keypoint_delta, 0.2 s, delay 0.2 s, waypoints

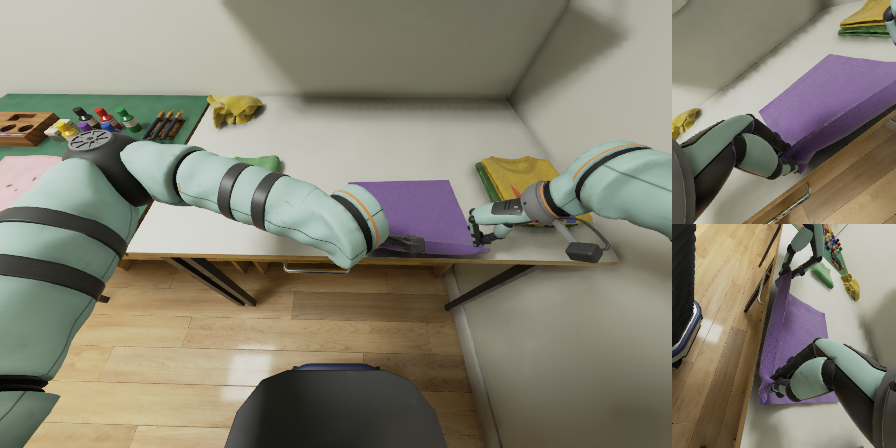R 279 388 208, 20 97 -10, -82 22 53, 0, tips 12 35 104, 19 40 105, 4 31 101. L 59 388 209, 20 97 -10, -1 -10 -99, 0, tips 11 -30 105, 18 -41 105, 3 -39 105. Base. Head 0 41. Camera 1226, 0 84 54, 100 0 0

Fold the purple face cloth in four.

R497488509501501503500500503t507538474i494473481m501493496 L498488508499501502499501502t505469485i497520489m501508495 B500500500 E500500
